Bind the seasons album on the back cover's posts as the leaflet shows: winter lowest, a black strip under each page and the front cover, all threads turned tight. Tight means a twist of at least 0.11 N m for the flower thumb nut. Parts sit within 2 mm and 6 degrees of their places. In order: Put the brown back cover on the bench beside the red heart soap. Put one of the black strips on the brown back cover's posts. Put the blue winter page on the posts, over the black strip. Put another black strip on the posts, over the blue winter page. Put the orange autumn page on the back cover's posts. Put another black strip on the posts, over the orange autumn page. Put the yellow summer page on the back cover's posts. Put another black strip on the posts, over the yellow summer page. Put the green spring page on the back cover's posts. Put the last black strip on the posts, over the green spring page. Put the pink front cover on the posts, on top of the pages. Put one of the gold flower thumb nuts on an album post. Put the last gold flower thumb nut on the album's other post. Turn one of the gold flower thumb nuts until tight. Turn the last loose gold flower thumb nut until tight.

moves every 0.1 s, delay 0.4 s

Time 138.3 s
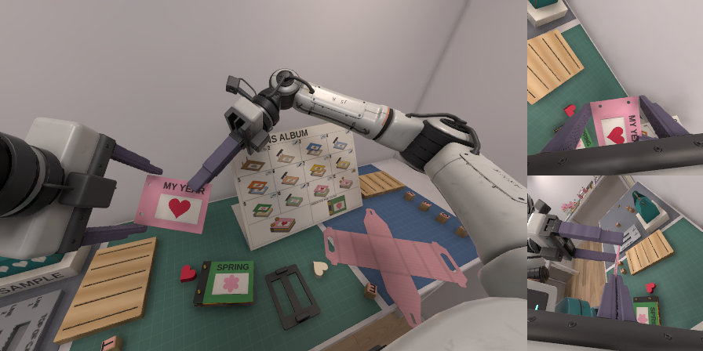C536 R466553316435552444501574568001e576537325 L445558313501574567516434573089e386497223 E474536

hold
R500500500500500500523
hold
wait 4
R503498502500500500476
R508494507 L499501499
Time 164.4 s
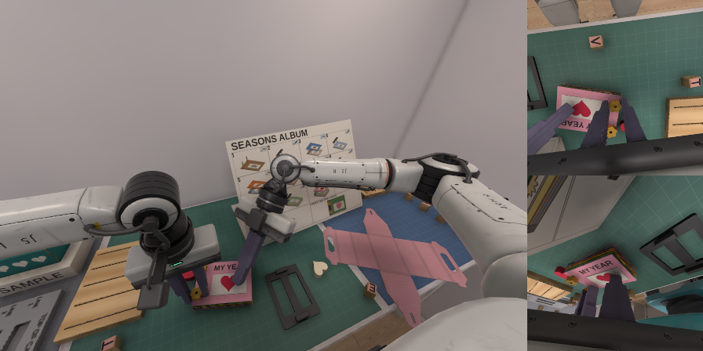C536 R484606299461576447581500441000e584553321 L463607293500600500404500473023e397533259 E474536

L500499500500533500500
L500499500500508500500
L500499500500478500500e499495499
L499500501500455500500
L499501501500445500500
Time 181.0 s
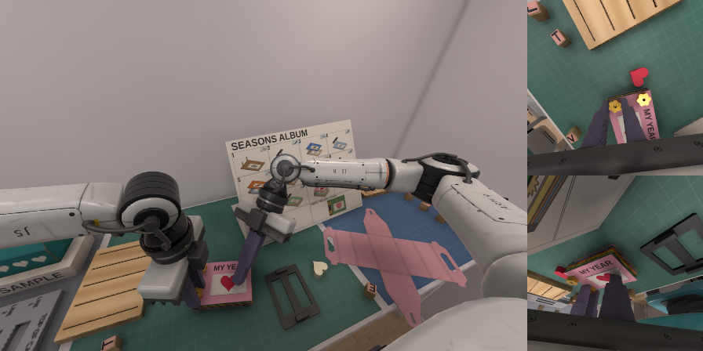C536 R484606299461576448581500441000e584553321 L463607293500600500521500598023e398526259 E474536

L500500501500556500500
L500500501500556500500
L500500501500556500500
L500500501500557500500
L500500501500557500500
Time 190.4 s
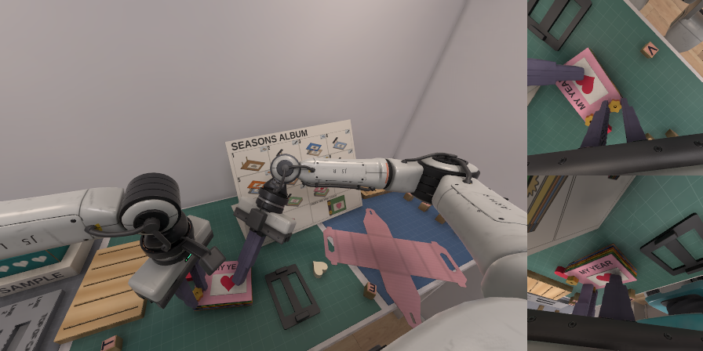C536 R484606299461576448581500441000e584553321 L463607293500600500462500407023e397532259 E474536

L500500501500521500500
L500500501500520500500
L500501501500520500500
L500501501500520500500
L500501501500519500500
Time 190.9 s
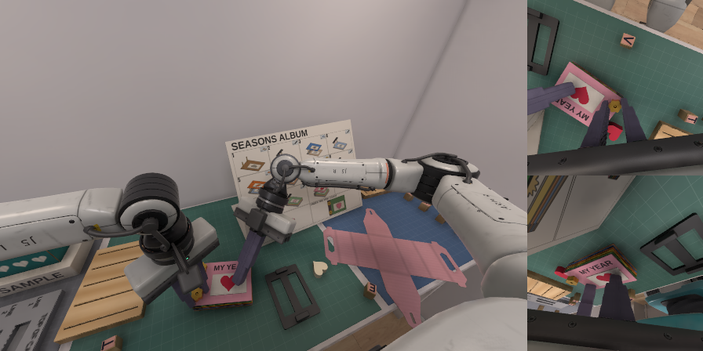C536 R484606299461576448581500441000e584553321 L463607293500600500431500428023e397533259 E474536

L500500501500512500500
hold
hold
L500500501500500500511
hold
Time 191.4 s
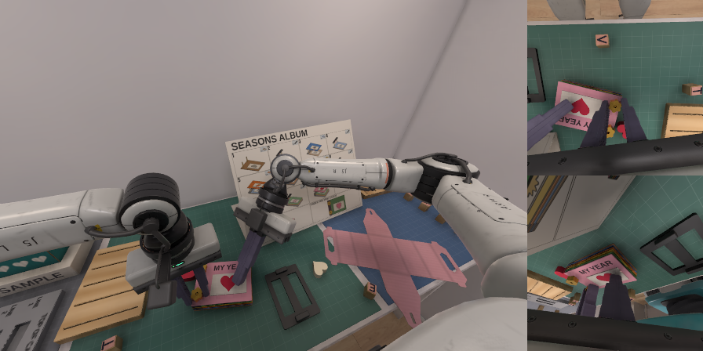C536 R484606299461576448581500441000e584553321 L463607293500600500409500457024e397534259 E474536

hold
hold
hold
hold
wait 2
L500501500500500500492
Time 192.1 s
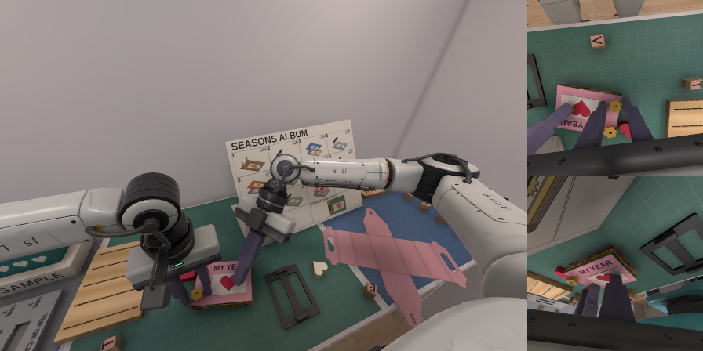C536 R484606299461576448581500441000e584553321 L463607293500600500408500461034e397534259 E474536

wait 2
L499501501499500500492
hold
L500501501500500500492
hold
L500500501500500500492
hold
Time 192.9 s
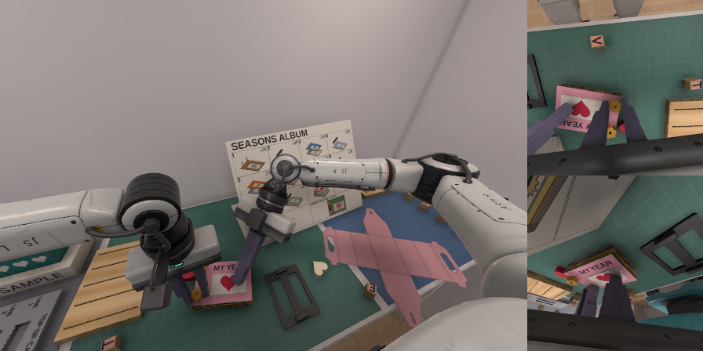C536 R484606299461576448581500441000e584553321 L463607293500600500408500461024e397534259 E474536

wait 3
L500500501500503500500
L500500501500509499500
L500500501500514499500
L500500501500499500500
hold
hold
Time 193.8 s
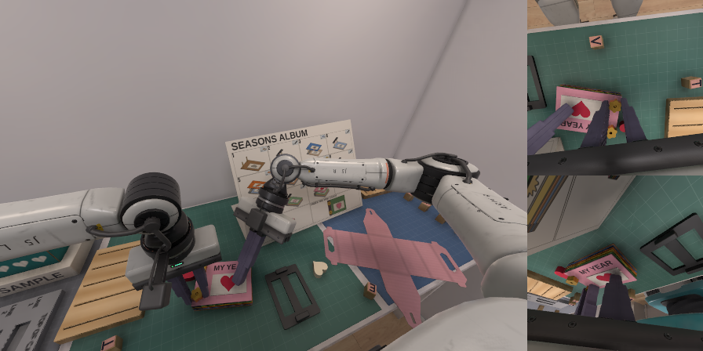C536 R484606299461576448581500441000e584553321 L463607293500600500407500464023e397534259 E474536

hold
hold
L500500501500500500513
hold
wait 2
L499501500
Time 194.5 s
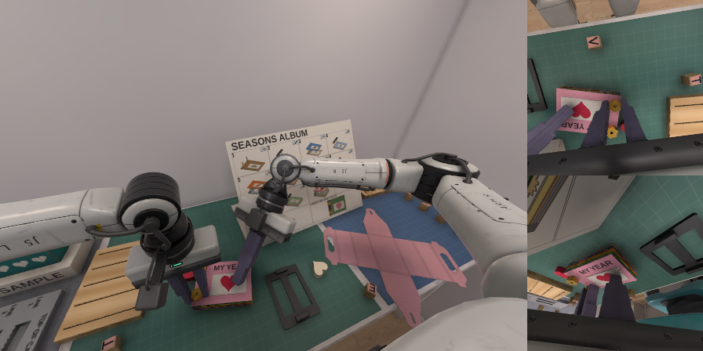C536 R484606299461576448581500441000e584553321 L463607293500600500406500466023e397534259 E474536

hold
hold
hold
L500501500500499500500
L500500500500498500500
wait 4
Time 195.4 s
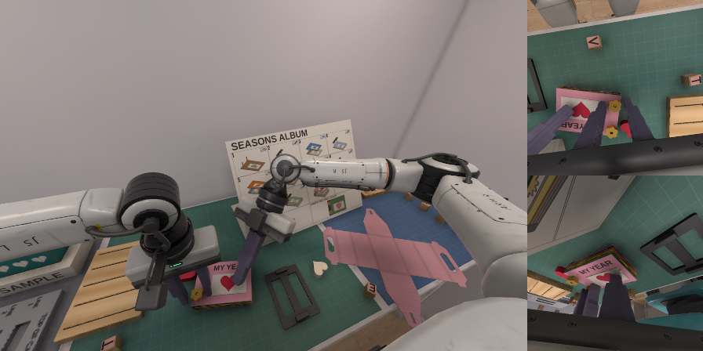C536 R484606299461576448581500441000e584553321 L463607293500600500406500465036e397534259 E474536

L500501501500500500492
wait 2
L500500500499500500492
hold
L500500500500500500492
hold
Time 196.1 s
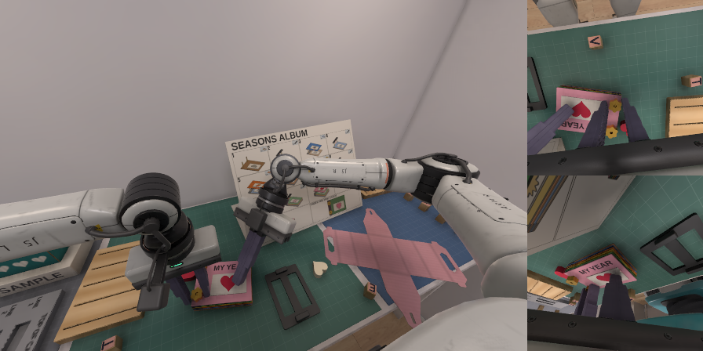C536 R484606299461576448581500441000e584553321 L463607293500600500407500464028e397534259 E474536

L500500500500500500492
hold
hold
L500500501
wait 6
L500500501500501500500
L500500501500505500500
L500500501500509500500
L500500501500499500500
hold
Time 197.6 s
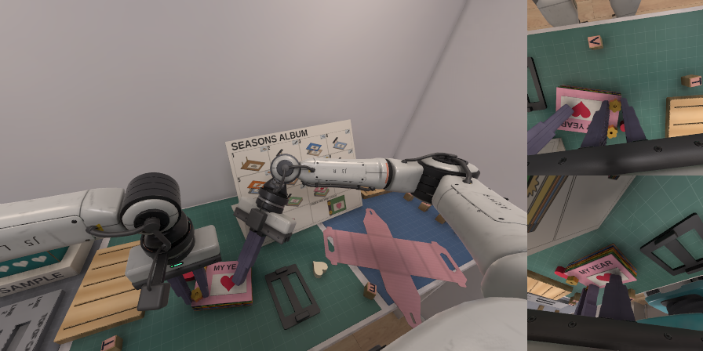C536 R484606299461576448581500441000e584553321 L463607293500600500407500464023e397534259 E474536

hold
hold
hold
L500500500500500500513
hold
